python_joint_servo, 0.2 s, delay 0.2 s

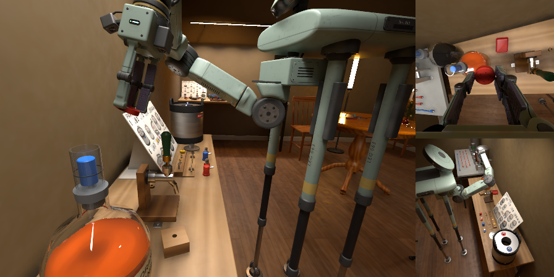R joints 24 116 -65 99 -74 97 102, 651 276 358, 27 18 -95, -30 -92 -26, 41. Torso joints 612. Base. Camera 583 669 403, -19 -94 -29, -98 19 3
arm.servo_j([0.418, 2.017, -1.126, 1.723, -1.295, 1.686, 1.784])
arm.gripper.move(0.041)
torso.move(0.612)
base.move(0.000, 0.000, 0.000)

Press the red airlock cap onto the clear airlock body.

arm.servo_j([0.419, 2.017, -1.125, 1.724, -1.295, 1.686, 1.784])
arm.gripper.move(0.033)
base.move(0.004, 0.024, -0.001)
